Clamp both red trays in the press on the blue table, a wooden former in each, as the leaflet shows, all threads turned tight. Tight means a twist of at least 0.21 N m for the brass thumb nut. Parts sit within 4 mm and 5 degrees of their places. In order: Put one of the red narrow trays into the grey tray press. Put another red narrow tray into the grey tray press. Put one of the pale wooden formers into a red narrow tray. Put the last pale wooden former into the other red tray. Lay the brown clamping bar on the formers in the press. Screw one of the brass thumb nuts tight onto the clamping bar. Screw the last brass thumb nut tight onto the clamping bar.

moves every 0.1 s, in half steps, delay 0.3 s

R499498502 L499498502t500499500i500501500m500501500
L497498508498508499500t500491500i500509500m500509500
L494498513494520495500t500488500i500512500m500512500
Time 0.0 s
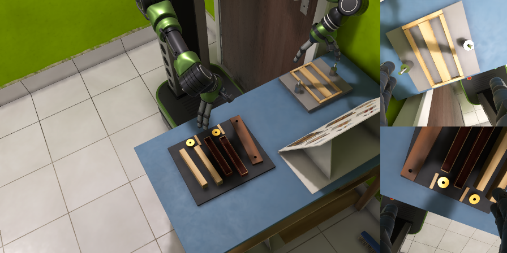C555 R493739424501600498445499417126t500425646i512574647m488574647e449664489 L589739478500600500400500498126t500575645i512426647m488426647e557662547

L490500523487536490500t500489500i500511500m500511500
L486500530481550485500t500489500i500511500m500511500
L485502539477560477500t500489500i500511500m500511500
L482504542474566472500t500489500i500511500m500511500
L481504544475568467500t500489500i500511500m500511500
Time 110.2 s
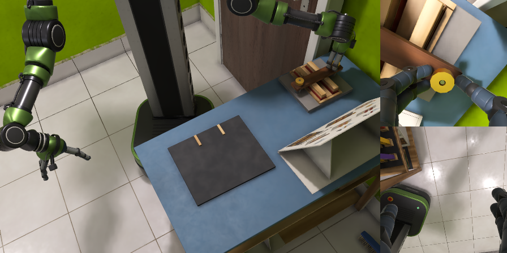C555 R366746380500600498409499459126t500425646i512574647m488574647e363671458 L613759488500600500554500584032t500525644i512476646m488475646e525675494

L498500502500450502500t500497501i500503501m500504501
Li500504501
Lt500501500i500504500m500500499
L498500502i500505500m500500499
hold
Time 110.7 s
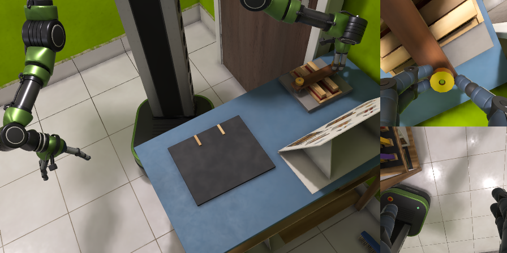C555 R366746380500600498409499459126t500425646i512574647m488574647e363671458 L613759488500600500512500599029t500523645i512478646m488477647e534669491

Lt500499500i500501500
Lt500490498i500506498m500507499
Lt500481493i500513495m500514496
Lt500476490i500518493m500518494
Lt500479491i500518493
Lt500479491i500519493m500518494
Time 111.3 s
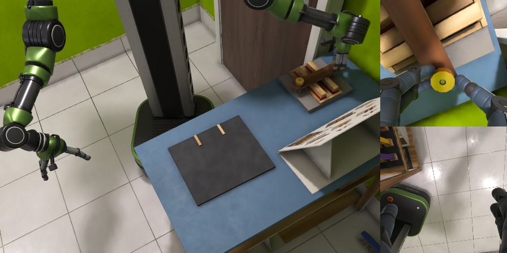C555 R366746380500600498409499459126t500425646i512574647m488574647e363671458 L613759488500600500509500600024t500521645i512480646m488479646e535669491

hold
hold
L500498502502520498500
L500498502500538498500
L500498502500554500500
L500498502500560500500
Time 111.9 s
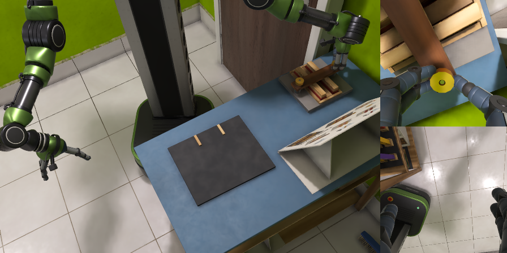C555 R366746380500600498409499459126t500425646i512574647m488574647e363671458 L613759488500600499510501600021t500519644i512482646m488480646e534670491

L500498502502562500500
L500498502502562498500
L500498502500562498500
L498498502500562498500
L498498502500562498500
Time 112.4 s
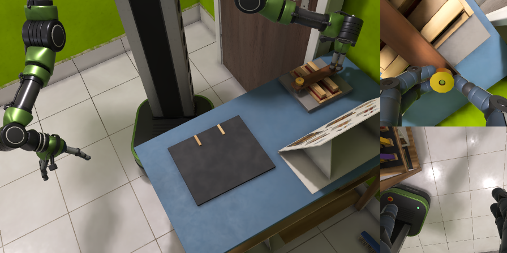C555 R366746380500600498409499459126t500425646i512574647m488574647e363671458 L613759488499600500545501589021t500519644i512481646m488481646e526675494

L498498502500562498500
L500498502500562498500
L500498502500560498500
L500498502500550498500
L500498502500538498500
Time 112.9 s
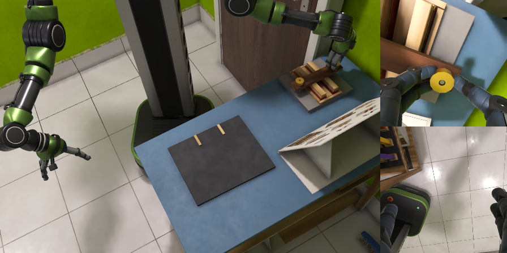C555 R366746380500600498409499459126t500425646i512574647m488574647e363671458 L613759488500600500578500562021t500519644i512481646m488481646e518679497

L498498502500528498500
L498498502500498500500
hold
hold
hold
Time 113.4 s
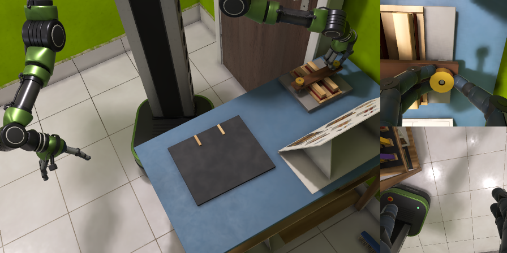C555 R366746380500600498409499459126t500425646i512574647m488574647e363671458 L613759488500600500593500537021t500520644i512481646m488481646e515680498

hold
L498498502500516498500
L496498502500530498500
L496498502500540498500
L496498504500542500500
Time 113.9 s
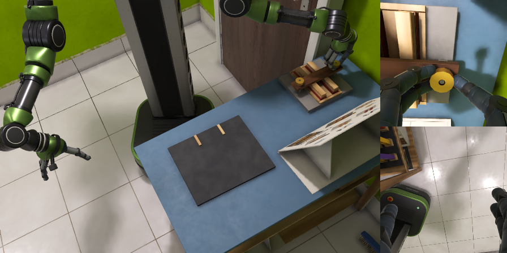C555 R366746380500600498409499459126t500425646i512574647m488574647e363671458 L613759488500600500591500542021t500520644i512481646m488481646e516680498

L495498506500538500500
L497498506500530500500i500521492m500513494
L497498508500520498500
L497498508
hold
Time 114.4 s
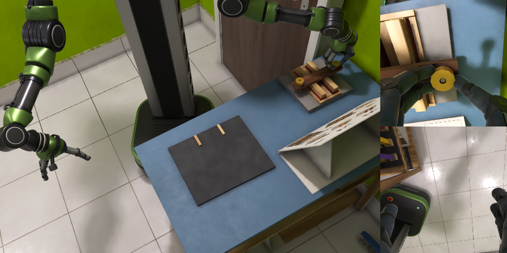C555 R366746380500600498409499459126t500425646i512574647m488574647e363671458 L613759487500600500598500518020t500519644i512480646m488485645e514681499

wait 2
Lt500489496i500511497m500505498
L497496508t500501500i500501500m500501500
Lt500502500i500499500m500499500
L497496508t500503500i500498500m500498500
L499496506500502500500t500503500i500497500m500497500
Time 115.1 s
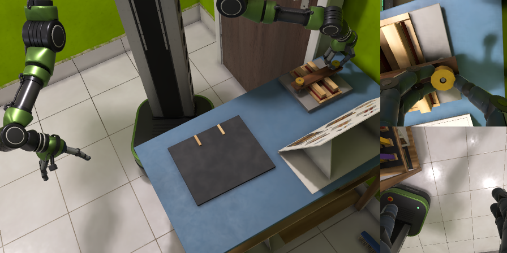C555 R366746380500600498409499459126t500425646i512574647m488574647e363671458 L613759487501600500599500513020t500520644i512480646m488484645e513681500

L500498504500498500500i500496500
L500500504500480500500t500502500i500497500m500499499
L498500502500458500500t500500499
L498500502500440500500t500499500m500500499
L500500502500432500500t500499500
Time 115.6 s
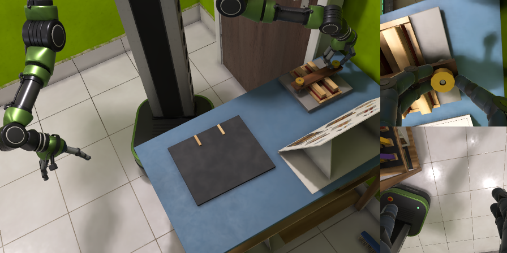C555 R366746380500600498409499459126t500425646i512574647m488574647e363671458 L613758488501600500599500513029t500524644i512476647m488480646e513681500

L500500504500430500500
L500498502500430500500
L500498502500430500500m500501500
L500498502500434500500t500499501i500503500m500497501
L500498502502452500500t500498501i500504500
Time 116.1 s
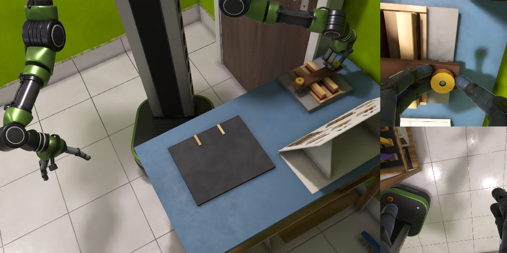C555 R366746380500600498409499459126t500425646i512574647m488574647e363671458 L613759488500600500585500552029t500524644i512476646m488479645e517679497

Lt500497501
Lt500496501i500504501
L498498502500498500500t500496500i500499500
Lt500498500
L498500502t500492497i500507498m500506499
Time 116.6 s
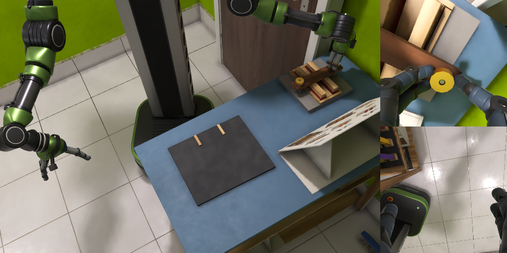C555 R366746380500600498409499459126t500425646i512574647m488574647e363671458 L613759488500600500562500578028t500522645i512478646m488476646e522677495

Lt500483493i500514496m500513497
Lt500482492i500515495m500513496
Lt500485494i500513496m500509498
Lt500483493i500515495m500510497
Lt500481492i500516495m500512496
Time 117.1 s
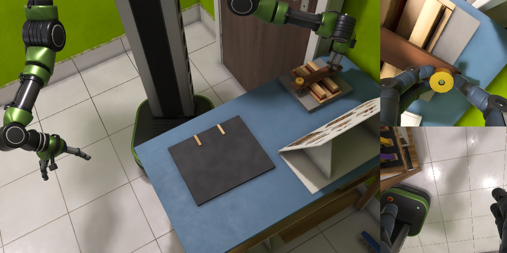C555 R366746380500600498409499459126t500425646i512574647m488574647e363671458 L613759488500600500562500579021t500518645i512480646m488480645e522677495

Lt500478490i500518494m500514495
Li500519494
Lm500514495
L498498502500510500500t500478490
L498498502500528500500
L498498502500546498500
L498498500500558498500
L498498500500562498500
L498498502500498500500
hold
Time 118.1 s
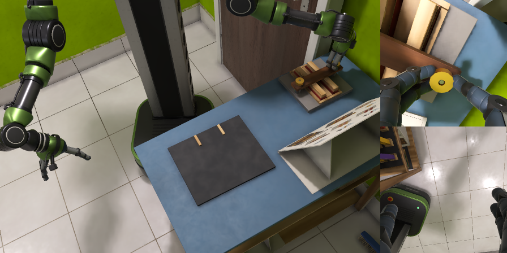C555 R366746380500600498409499459126t500425646i512574647m488574647e363671458 L613759488500600500573500568020t500518644i512481646m488481645e519678496

hold
hold
hold
L496498502500512498500
L496498502500526498500
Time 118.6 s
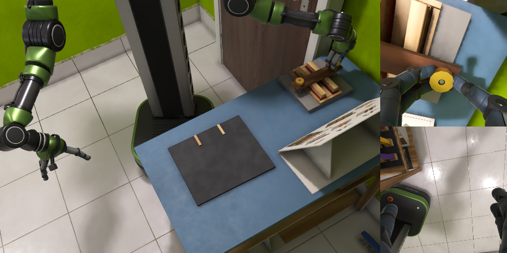C555 R366746380500600498409499459126t500425646i512574647m488574647e363671458 L614759488500600500576500565020t500518644i512481646m488481645e520678496

L496498502500534498500
L496498502500536500500
L496498502500532500500
L496498504500528500500
L496498504500520498500
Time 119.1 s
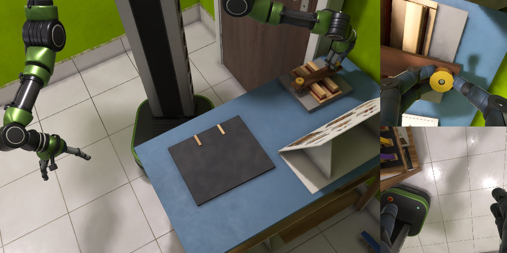C555 R366746380500600498409499459126t500425646i512574647m488574647e363671458 L614759488500600500583500555020t500518644i512480646m488481645e517679497

Li500519492
hold
hold
hold
L494496503t500489496i500510497m500507498
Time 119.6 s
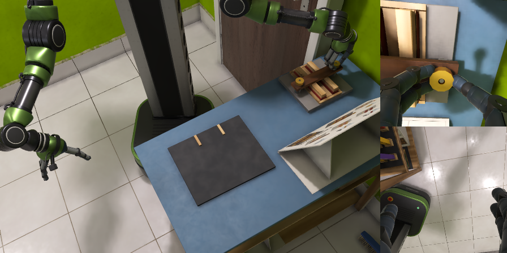C555 R366746380500600498409499459126t500425646i512574647m488574647e363671458 L614759488501600500590499544020t500518644i512480646m488482645e516680498

Lt500501500i500501500m500501500
L494494503t500501500i500499500m500498500
L494490503m500499500
L486474503498502498500t500500499i500498500m500498500
L474454497498502496500t500501499i500497500m500498499
L447436490495502485500t500512500i500488500m500487500
L419428484494500477500t500523500i500481500m500479501
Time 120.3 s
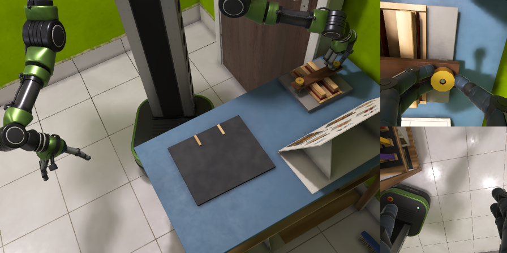C555 R366746380500600498409499459126t500425646i512574647m488574647e363671458 L613758488501600500590499543026t500522645i512479646m488479646e514681498

L398424479493500469500t500520501i500482500m500481501
L390422478493500467500
L389424480493500467500
L397430481493500469500t500501500
L413442483493500475500
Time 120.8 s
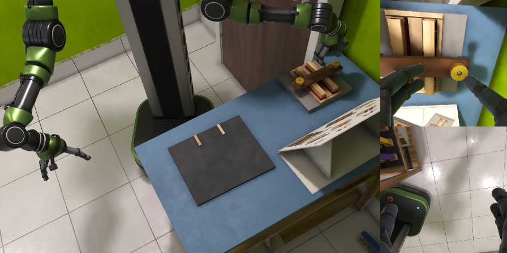C555 R366746380500600498409499459126t500425646i512574647m488574647e363671458 L600745485514599497590489542065t500542645i512461647m488461646e490686502

L435456487494500479500m500499500
L461472492
hold
hold
hold
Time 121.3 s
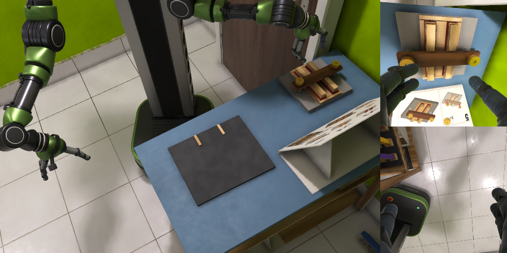C555 R365746380500600498409499459126t500425646i512574647m488574647e363671458 L583733482532594493586474543069t500544646i512458646m488458646e468686510

hold
hold
hold
hold
hold
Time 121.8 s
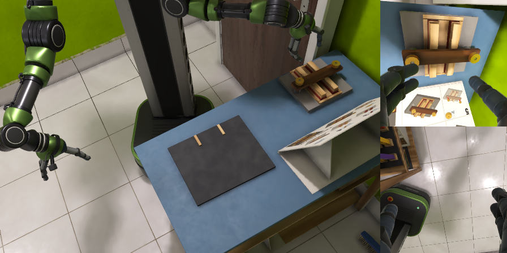C555 R366746380500600498409499459126t500425646i512574647m488574647e363671458 L581732481534594492586473543070t500544646i512458646m488458646e467685510

hold
hold
hold
hold
hold
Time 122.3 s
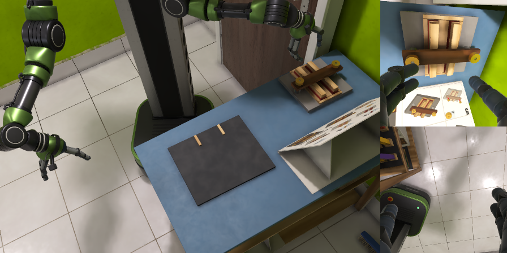C555 R365746380500600498409499459126t500425646i512574647m488574647e363671458 L581732481534594492586473543070t500544646i512458646m488458646e467685510

hold
hold
hold
hold
hold
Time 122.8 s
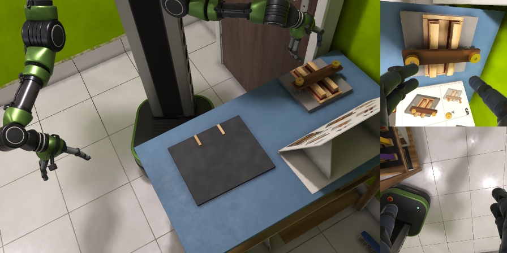C555 R365746380500600498409499459126t500425646i512574647m488574647e363671458 L581732481534594492586473543070t500544646i512458646m488458646e467685510

done
